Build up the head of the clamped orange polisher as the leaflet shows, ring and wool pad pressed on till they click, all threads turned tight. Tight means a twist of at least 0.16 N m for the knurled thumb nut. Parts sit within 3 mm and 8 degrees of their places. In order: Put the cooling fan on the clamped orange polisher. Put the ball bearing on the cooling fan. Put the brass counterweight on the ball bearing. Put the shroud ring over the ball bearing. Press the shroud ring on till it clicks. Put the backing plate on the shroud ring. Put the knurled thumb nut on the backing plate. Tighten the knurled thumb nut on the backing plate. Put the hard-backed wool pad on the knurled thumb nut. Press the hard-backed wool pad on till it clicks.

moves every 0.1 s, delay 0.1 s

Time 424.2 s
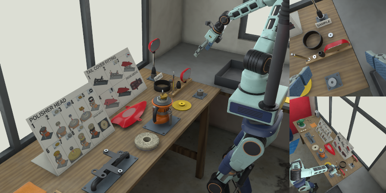C531 R588708735461586532563500578124e676605665

B499493500
hold
hold
hold
R494489500500498500500
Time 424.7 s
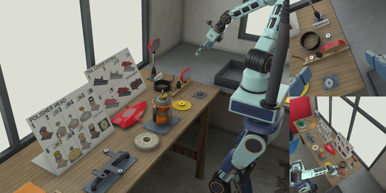C531 R589708737461586532563500578124e677605667

R486481501500496499500
R471490502499495499500
R455504502499495499500
R447512503499495499500
R446512502500495499500
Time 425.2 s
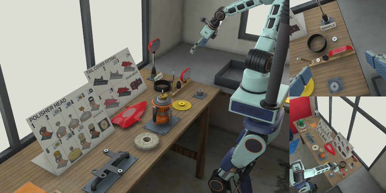C531 R574705737460587527556500583124e667607676

R448512502500494499500
R447512502500494499500
R446512503500495500500
R447513503501495500500
R449518502501494499500
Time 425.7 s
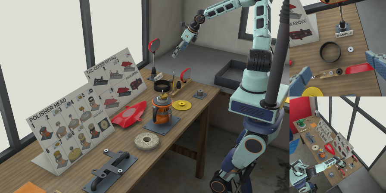C531 R545711738459588522547500588124e646616691

R453525502500494499500
R464535502500494499500
R476544502500494500500
R486551501500493500500
R495554500500494500500
